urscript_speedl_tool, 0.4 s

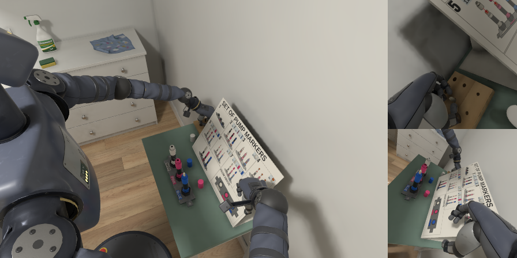R 141 727 356, 0 100 0, -8 0 100, 45, tips 15 16 124, 23 77 125, 6 77 125, -10 40 66, -22 40 60. L 56 915 867, 8 100 -1, -99 8 10, 11, tips 17 -29 107, 18 -65 108, 6 -43 74, -10 -40 66, -21 -39 59. Camera 929, -2 73 68, 100 3 0

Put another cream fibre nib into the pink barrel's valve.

speedl(in_tool([0.000, 0.000, 0.000, 0.00, 0.00, 0.00]), a=5) # right
rq_move(134) # right
set_thumb([0.000, 0.000, 0.000]) # right
set_index([0.000, 0.000, 0.000]) # right
set_middle([0.000, 0.000, 0.000]) # right
set_ring([0.000, 0.000, 0.000]) # right
set_little([0.000, 0.000, 0.000]) # right
speedl(in_tool([-0.002, -0.001, -0.001, 0.00, 0.00, 0.00]), a=5) # left
rq_move(249) # left
set_thumb([0.000, -0.013, 0.002]) # left
set_index([0.001, 0.018, 0.000]) # left
set_middle([0.000, 0.000, 0.000]) # left
set_ring([0.000, 0.000, 0.000]) # left
set_little([0.000, 0.000, 0.000]) # left
